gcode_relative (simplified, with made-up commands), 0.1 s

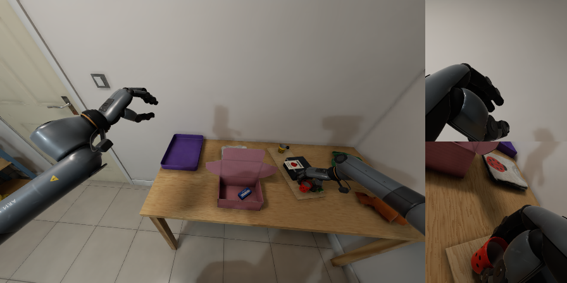R 534 -507 832, 0 0 -100, 73 68 0, 40, tips 17 17 124, 26 73 125, 6 73 125, -13 40 66. L 558 179 1272, 66 -52 -55, -53 20 -82, 24, tips 16 -26 124, 25 -67 125, 6 -67 124, -14 -68 121. Base. Camera 135 -4 1486, 76 -3 -65, -4 -100 0

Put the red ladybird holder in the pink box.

T1 G91 G1 X0.1 Y0.0 Z14.2 A0.0 B0.0 C0.0 S23.8
T2 G91 G1 X0.0 Y0.0 Z0.0 A0.0 B0.0 C0.0 S24.1
